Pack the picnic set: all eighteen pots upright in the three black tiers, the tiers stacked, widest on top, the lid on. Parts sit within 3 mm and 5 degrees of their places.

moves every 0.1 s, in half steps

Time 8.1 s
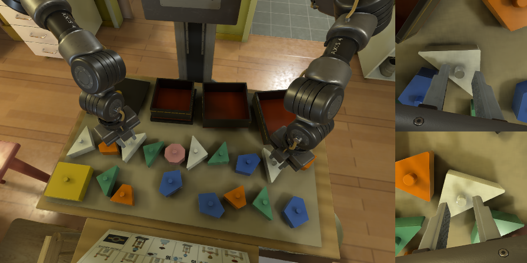C562 R443659322500600501573500568030e411565369 L560660304500600500556500417030e585570358

L499514502
L499520502
L500518500
L500512500
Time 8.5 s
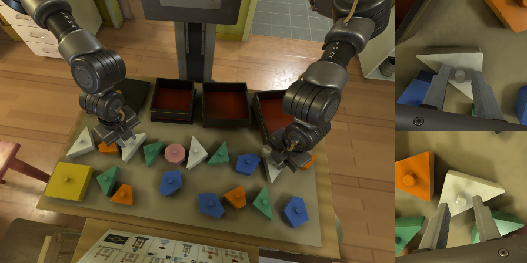C562 R443659322500600501573500568030e411565369 L560663305500600500556500417030e585572357

hold
L499500502
L499498502500502500479
hold
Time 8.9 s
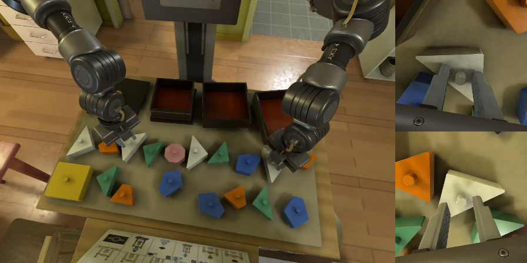C562 R443659322500600501573500568030e411565369 L560663305500600500556500417030e585572357

hold
L500500500
hold
hold
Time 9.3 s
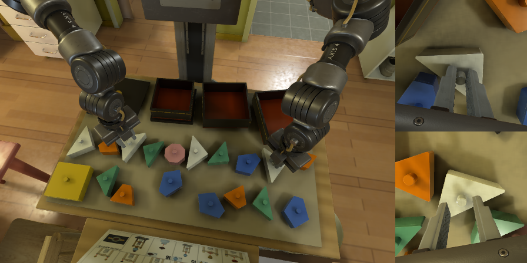C562 R443659322500600501573500568030e411565369 L560663305500600500555500417013e585572357

hold
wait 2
L500490500
L500474500
L499448502
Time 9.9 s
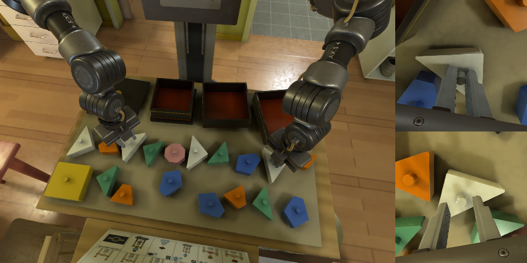C562 R443659322500600501573500568030e411565369 L560662305500600500555500417012e585571358

L498426503
L493422507e495444516
L485430512500502500500e495450516
L469450528500512500500e501462514
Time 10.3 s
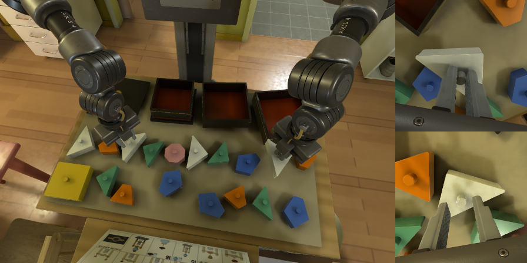C562 R443659322500600501573500568030e411565369 L559649306500600500555500417012e585561360

L450470544500520500500e503472511
L439486554500530500500e500480507
L435492556500536500500e494480506
L436496555502540501500
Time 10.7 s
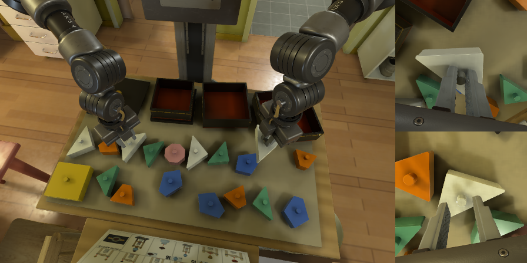C562 R443659322500600501573500568030e411565369 L547643316500600499538499407012e585556362

L436496555502540501500
L439496554500540500500
L438496556500540500500
L438496556502540501500
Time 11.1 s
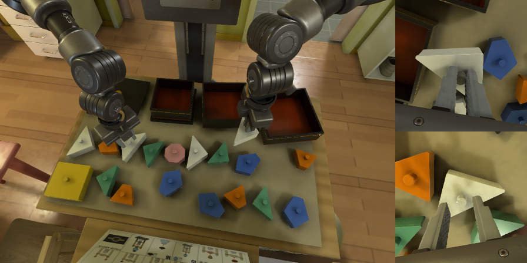C562 R443659322500600501573500568030e411565369 L536642325500600499514499401012e581554362

L436496555502540501500
L437496553500540500500e465482500
L437496553500540500500e460482501
L438496556500540500500e458484500
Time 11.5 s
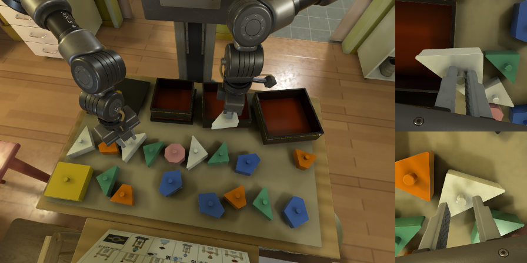C562 R443659322500600501573500568030e411565369 L523642336500600500485500401012e574551362

L438496556500540500500e458488500
L439496554500540500500e453488500
L439498554502540501500e452490501
L437498553502540501500
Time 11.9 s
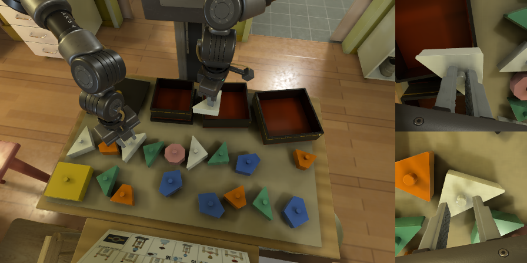C562 R443659322500600501573500568030e411565369 L509641349500600500455500411012e565548362

L439500554500538500500
L437498553500540500500
L438500556500540500500
L439498554500540500500
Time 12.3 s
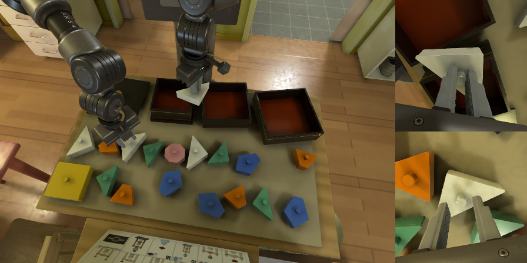C562 R443659322500600501573500568030e411565369 L496641360500600500431500427012e553547363

L439500554500538500500
L439500554502538501500e437490515
L440502552502538501500
L452506541500532500500
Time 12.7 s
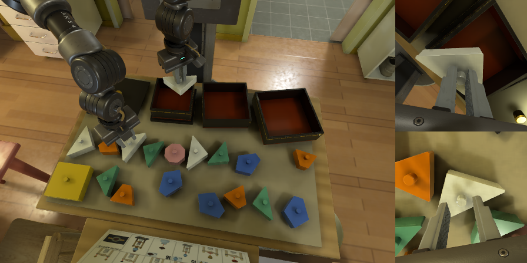C562 R443659322500600501573500568030e411565369 L485641369500600500416500446012e540545366

L469512528500524500500
L484510514500514500500
hold
hold
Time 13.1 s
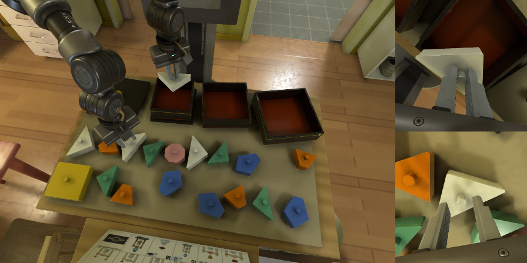C562 R443659322500600501573500568030e411565369 L479643374500600500409500459012e534546367

hold
R499508502 L501510498
R501518503 L500522496500502500500
R501522503 L500532496
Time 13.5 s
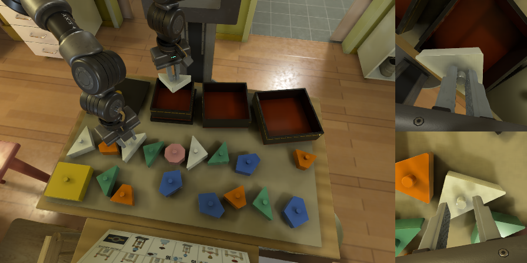C562 R443661322500600500573500568030e411566369 L479645374500600500409500459012e534548366

R500518500497498501500 L499534497
L500532500
R502502501500500500500 L502528501
L501526503
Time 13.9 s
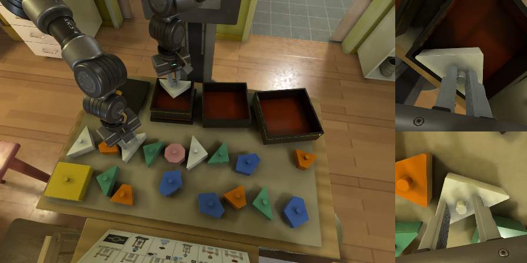C562 R443663322500600499573501569030e410567368 L479651373500600500408500460012e533553364

L501524503
L500522504
L500520504
L501516503
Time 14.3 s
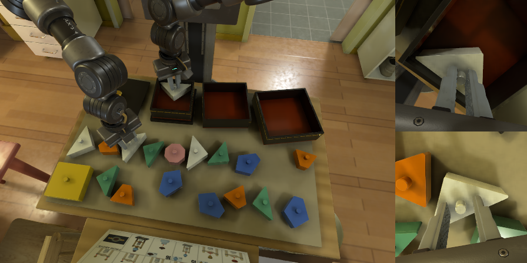C562 R444663322500600500573500569030e410567368 L479657374500600500408500460012e531556363

L502512501
hold
hold
R499500502500500500478 L500502500500500500510
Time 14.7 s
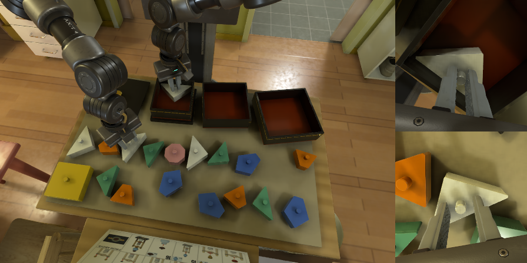C562 R444663322500600500573500569030e410567368 L479658374500600500408500460012e531557363

L500502500500500500506
hold
hold
hold
hold
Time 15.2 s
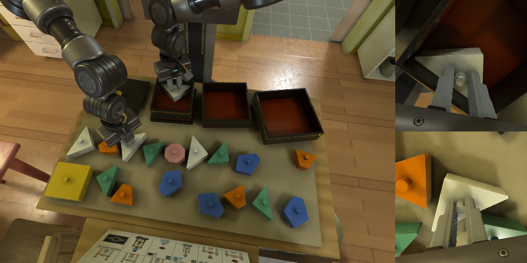C562 R443663322500600500573500569012e410567368 L479659374500600500408500460018e531557362

L499496502
L499482502
L500464500
L501440498e517452518
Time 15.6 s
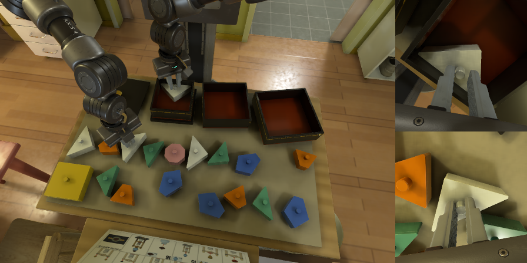C562 R443663322500600500573500569012e410567368 L479654374500600500408500460018e532555363

L503426495e522442521
R500500500 L508436479500498500500e526454516
R500498500 L513460459500494500512
R501488498 L520486433500484500500
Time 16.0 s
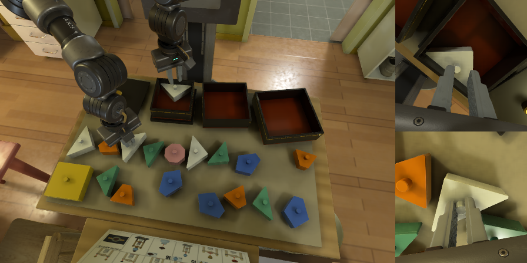C562 R443663322500600500573500569012e410567368 L480643370500600500409500458018e537546366

R501470498 L525504417500474500500
R502446501 L529512407500466500500
R506428506 L529512407500464500500
R517422518500498500500 L529510410500462500500
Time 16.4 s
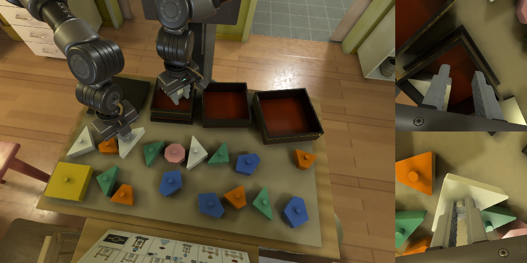C562 R444652323500600500573500569012e410561370 L487645350500600500422500437030e542550363

R533428530500494500500 L528510409500462500500e512520488
R551444547500486500500 L529514407499462502500e506522490
R567462562500480500500e519458514 L529518407497462501500
R578480571502478501500 L528524412498464499500
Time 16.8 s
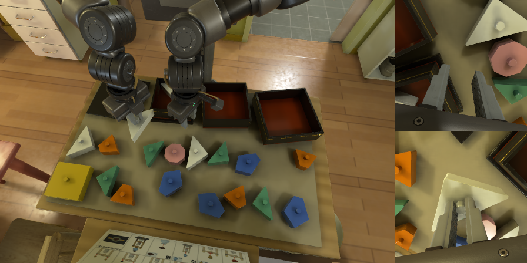C562 R455642333500600499565501576012e412552374 L492648331500600500442500418030e544555360

R582492573502476501500 L526528415498464499500
R582500576501474498500 L523536420500470500500
R582500576501474498500 L519542430499478502500
R582498576501476498500e548488501 L513544456
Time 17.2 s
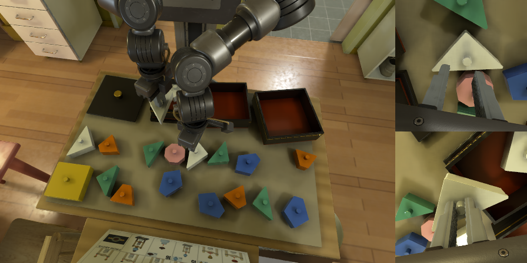C562 R470641347500600500552500585012e419549374 L497654317500600501458501409030e541564357

R582498573500476500500e553488502 L506536483498496499500
R575500569500478500500e553492502 L502520497
R561504558500482500500e548496501 L498506499
R542508539501486498500
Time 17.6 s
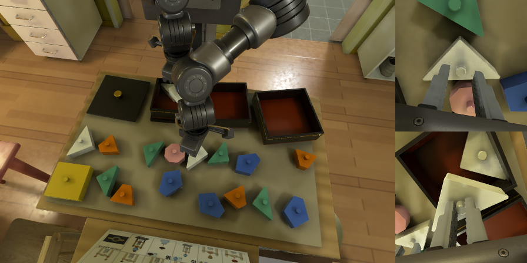C562 R486642362500600499538501593012e430547374 L498659314500600500459500409030e540568357

R524512522501490498500
R511508509
hold
hold
hold
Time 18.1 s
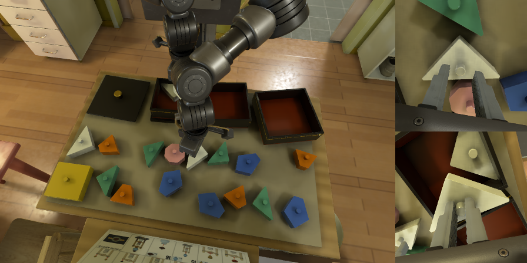C562 R488643363500600500535500594012e432548374 L497659314500600500459500409030e540568357

R497508498500498500500 L501508503
R495518497501494498500 L499518502
R497528498501494498500 L500522500
R498532499500496500500 L500518500
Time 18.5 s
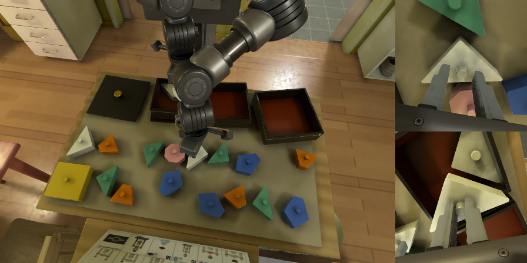C562 R488646363501600500532499595012e431550373 L497662315500600500459500409030e540570356

R500532500500498500500 L502510501
R501530503
R502526501 L500500500
R499524502
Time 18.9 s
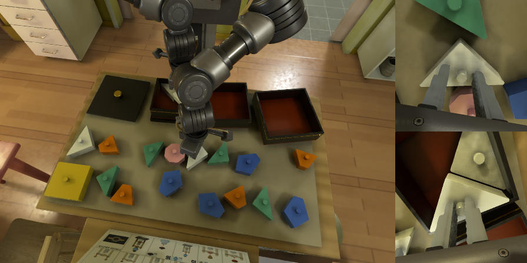C562 R488652363501600500531499595012e432555371 L498663315500600500459500409030e540571356

R502522501
R502522504
R502520504
R501516503
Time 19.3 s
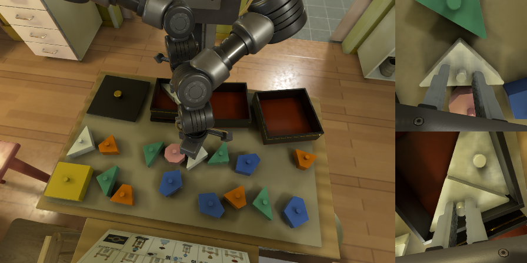C562 R488657364501600500531499595012e433559369 L497663315500600500459500409030e540571356

R501512503
R501510503
hold
hold
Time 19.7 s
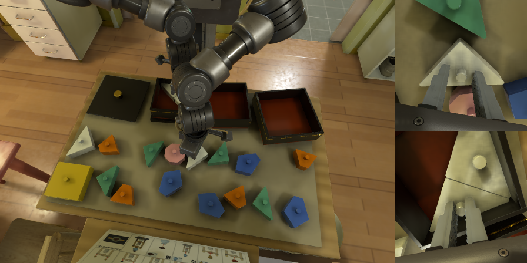C562 R488659364501600500531500595012e434560369 L497663315500600500459500409030e540571356

R500500500
hold
hold
hold
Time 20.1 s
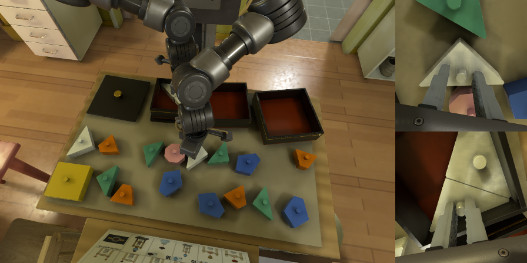C562 R488659364501600500531499595012e434560369 L497663315500600500459500409030e540571356

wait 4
R500500500500500500510 L500500500500500500479
R500500500500500500506
hold
hold
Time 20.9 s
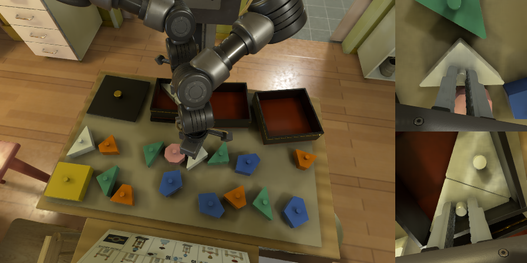C562 R488659364501600500531500595018e434560369 L497663314500600500459500409013e540571356

hold
hold
R500496500 L500500500500500500497
R500484500 L500500500500500500497
R499466502 L500496500500500500497
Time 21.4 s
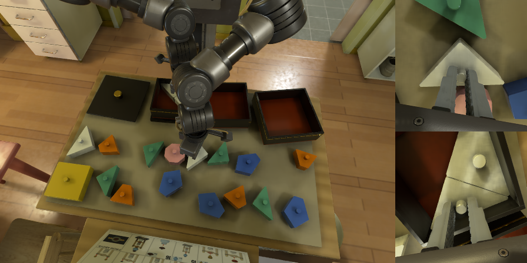C562 R488658364501600500531500595018e433559369 L497663314500600500459500409012e540571356

R497442501 L500486500500500500505
R492430498 L499468502
R474442489 L500446504
R451466480500500500512 L495430511
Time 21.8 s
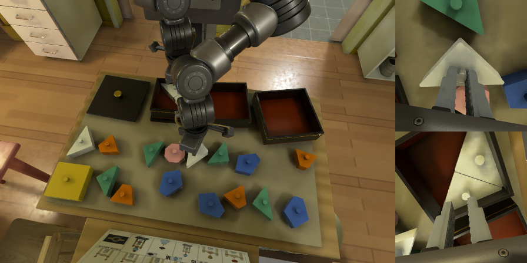C562 R485645362501600500531500595018e429551372 L497656315500600500459500409012e540567357

R427488467e438488509 L485426524
R409502456e427496509 L474432538
R400508453e424504510 L462446561500498500500
R400510453e425506511 L453460581
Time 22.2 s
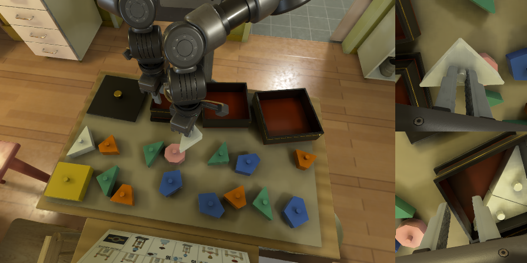C562 R466646354501600500531499595030e415550374 L491643324500600499460499408012e541558360

R402510454499502502500 L449478591500496500500
R402508454 L446490591
R402510454 L445498593502496501500
R401512456 L445498593e469492512
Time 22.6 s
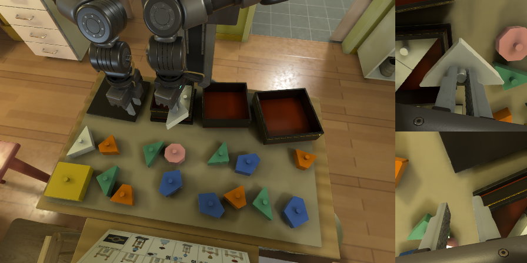C562 R449647345501600500532500595030e401552377 L482641341500600499462499408012e538555362

R401514456499502502500 L444500595500496500500e461492514
R403514455 L446498591e457498513
R403516455 L452502583503498499500e459502513
R403516455e458530507 L462504566503498499500e464502513
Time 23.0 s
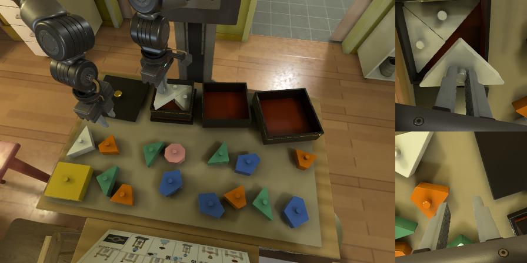C562 R426651335500600500533500595030e391555379 L470641361500600500464500407012e530554364

R402516454499502502500e462534505 L475508545
R406516454e468536502 L484510526
R413520458e478536498 L495508511
R429526466e486532496
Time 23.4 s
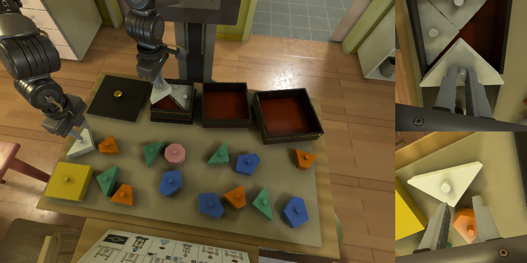C562 R407655326500600500534500594030e385563380 L467643366500600500465500407012e526555366

R459530479e494528494
R482528491 L500498500
R497518498
R500506500
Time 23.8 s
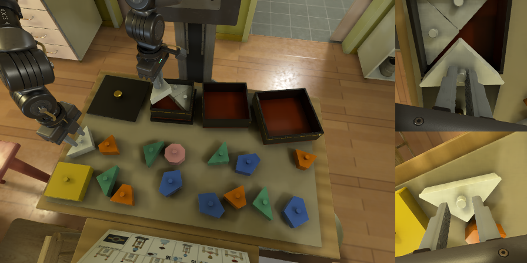C562 R403660324500600500533500594030e384567379 L467643366500600500464500407012e526555366

hold
hold
R502500501 L500502500
R502508501 L502510497
R500516500 L503520495
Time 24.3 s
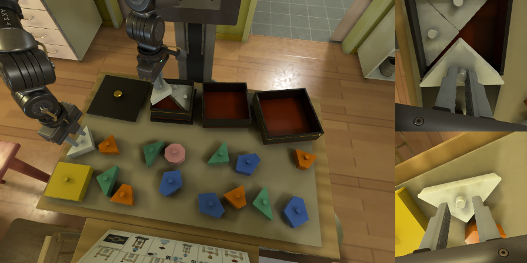C562 R403660324500600500533501594030e384568379 L467644366500600500464500407012e526556365

R500520500 L502530497
R500518500 L501536498
L502534501
L502528501
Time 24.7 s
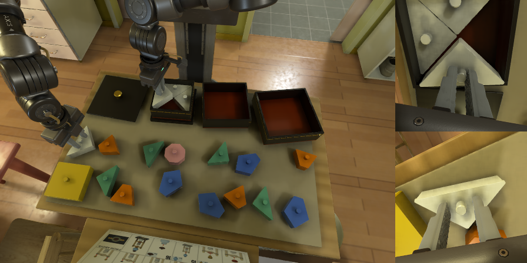C562 R403663324500600500534500594030e383570378 L467651365500600500464500407012e525560364

L501524503
L498524503
L498522503
L498520503
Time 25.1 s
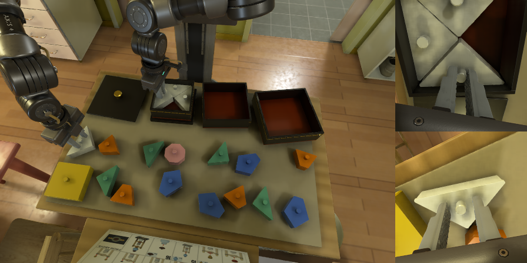C562 R403663324500600500534501594030e383570378 L467656366500600500465500407012e524564363

L498514503499500502500
L501512503
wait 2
L500502500
hold
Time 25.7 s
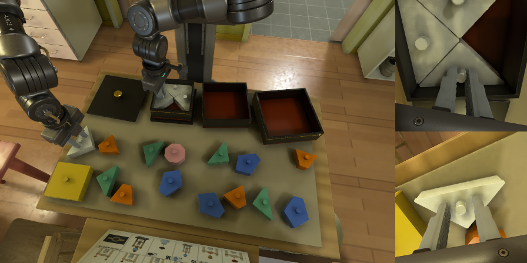C562 R403663324500600500534501594030e383570378 L467658366500600500465500406012e524566362

hold
L500500500
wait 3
R500500500500500500479 L500500500500500500510
L500500500500500500506
hold
